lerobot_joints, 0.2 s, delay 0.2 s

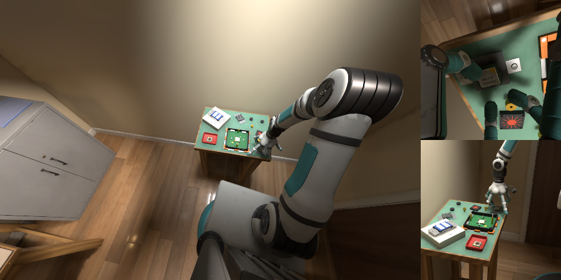R joints -3 35 120 0 25 -24, 503 21 38, 0 0 -100, 89 46 0, 45, tips 0 -30 132, 109 -35 133, 18 24 132, -18 25 132, -106 -35 135. Torso joints 704. Camera 6 208 834, 48 16 -86, 31 -95 0
{"j1.pos": -2.7, "j2.pos": 34.8, "j3.pos": 119.9, "j4.pos": -0.1, "j5.pos": 25.2, "j6.pos": -24.4, "grip.pos": 28, "thumb_x.pos": 0.0, "thumb_y.pos": -30.3, "thumb_z.pos": 132.5, "index_x.pos": 109.2, "index_y.pos": -35.1, "index_z.pos": 132.6, "middle_x.pos": 17.7, "middle_y.pos": 24.3, "middle_z.pos": 132.1, "ring_x.pos": -17.9, "ring_y.pos": 24.6, "ring_z.pos": 132.4, "little_x.pos": -106.3, "little_y.pos": -34.6, "little_z.pos": 135.0, "t1.pos": 704.2}

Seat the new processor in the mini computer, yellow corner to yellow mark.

{"j1.pos": -2.9, "j2.pos": 38.7, "j3.pos": 118.7, "j4.pos": -0.3, "j5.pos": 22.5, "j6.pos": -23.6, "grip.pos": 28, "thumb_x.pos": 0.0, "thumb_y.pos": -30.6, "thumb_z.pos": 132.3, "index_x.pos": 112.8, "index_y.pos": -36.2, "index_z.pos": 129.0, "middle_x.pos": 17.0, "middle_y.pos": 23.6, "middle_z.pos": 132.2, "ring_x.pos": -17.5, "ring_y.pos": 24.4, "ring_z.pos": 132.3, "little_x.pos": -110.1, "little_y.pos": -35.8, "little_z.pos": 131.2, "t1.pos": 704.3}
